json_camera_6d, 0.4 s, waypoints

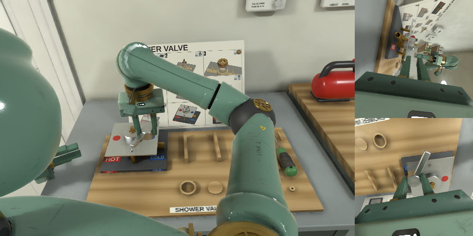R -85 36 696, 5 79 62, -99 11 -5, 33. L -289 93 707, 90 -30 31, -5 -79 -62, 18. Base. Camera 599, -5 -78 -62
{"right": {"position": [-0.085, 0.036, 0.696], "rotation": [0.102, 0.610, -0.786, -0.993, 0.106, -0.047], "gripper": 0.033}, "left": {"position": [-0.289, 0.093, 0.707], "rotation": [-0.432, -0.542, 0.721, -0.046, -0.785, -0.618], "gripper": 0.018}, "base": [0.000, 0.000, 0.000]}

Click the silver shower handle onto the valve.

{"right": {"position": [-0.134, 0.001, 0.722], "rotation": [0.547, 0.499, -0.672, -0.836, 0.372, -0.404], "gripper": 0.023}, "left": {"position": [-0.289, 0.093, 0.707], "rotation": [-0.432, -0.542, 0.721, -0.045, -0.785, -0.618], "gripper": 0.018}, "base": [0.000, 0.000, 0.000]}
